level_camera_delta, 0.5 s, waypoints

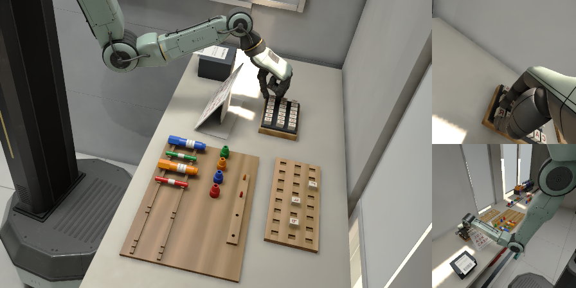R 263 754 1090, 6 100 -1, 96 -6 -26, 8, tips 19 38 148, 21 75 150, 8 54 76, -13 52 67. Base. Camera 805, 8 67 74, 99 -11 0

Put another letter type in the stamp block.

R511481495499499497499t500501500i500498499m500498514r500496513 B500500500
